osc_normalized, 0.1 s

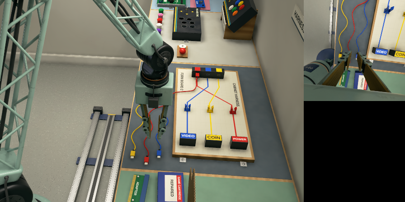R 382 -396 99, 2 -1 -100, 0 -100 1, 26. Base. Camera -484 -444 978, 76 5 -65, 8 -100 1

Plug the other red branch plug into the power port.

[-0.087, 0.034, -0.027, 0.000, 0.000, 0.000, 0.71, 0.000, 0.000, 0.000]
